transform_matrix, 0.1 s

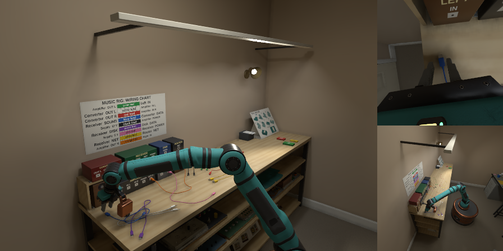R 861 478 49, 38 -1 -93, -3 -100 0, 32. Camera -100 1123 733, 55 -80 -24, -82 -57 -1
matrix: 0.926 -0.028 0.377 0.861 -0.027 -1.000 -0.009 0.478 0.377 -0.002 -0.926 0.049; gripper: 0.032

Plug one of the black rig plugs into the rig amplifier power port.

matrix: 0.926 -0.028 0.377 0.861 -0.027 -1.000 -0.008 0.478 0.377 -0.002 -0.926 0.046
